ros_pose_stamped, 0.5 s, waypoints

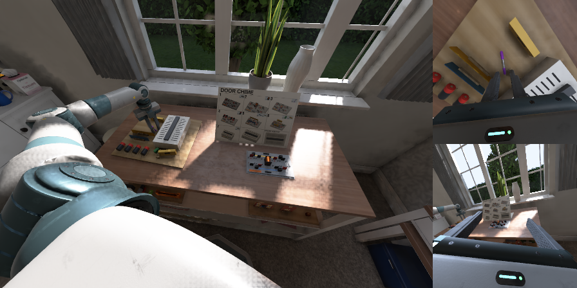R 280 -444 315, 77 63 -7, 57 -73 -38, 128. L 497 687 26, 0 0 -100, 95 -30 0, 28. Base. Head 30 50. Camera 119 39 652, 56 32 -76, 49 -87 0
right_pose: {position: {x: 0.2798, y: -0.4436, z: 0.3148}, orientation: {x: -0.724, y: -0.107, z: -0.584, w: 0.351}}
right_gripper: {position: 0.1280}
left_pose: {position: {x: 0.4970, y: 0.6868, z: 0.0256}, orientation: {x: -0.805, y: -0.593, z: 0.001, w: 0.001}}
left_gripper: {position: 0.0283}
base: {forward: 0.0000, left: 0.0000, turn_left: 0.000}
head: {pan: 0.516, tilt: 0.865}

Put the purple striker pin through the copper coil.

right_pose: {position: {x: 0.2797, y: -0.4438, z: 0.3147}, orientation: {x: -0.724, y: -0.107, z: -0.584, w: 0.351}}
left_pose: {position: {x: 0.4972, y: 0.6866, z: 0.0207}, orientation: {x: -0.805, y: -0.593, z: -0.001, w: 0.000}}
left_gripper: {position: 0.0003}
head: {pan: 0.514, tilt: 0.865}
